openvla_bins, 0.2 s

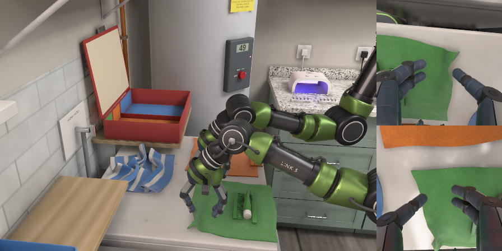R 69 153 1037, -4 90 43, 99 9 -10, 40, tips 0 -29 146, 12 28 147, -12 28 147. L 41 222 882, -1 90 43, -99 -6 11, 43, tips 0 31 145, 12 -30 146, -12 -30 147. Base. Camera 628, 1 -91 -42

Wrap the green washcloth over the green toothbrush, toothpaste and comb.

142 112 124 128 124 135 100 128 124 128 128 131 128 128 131 128 144 111 122 128 128 128 121 128 134 128 128 121 128 128 121 128 128 128 128
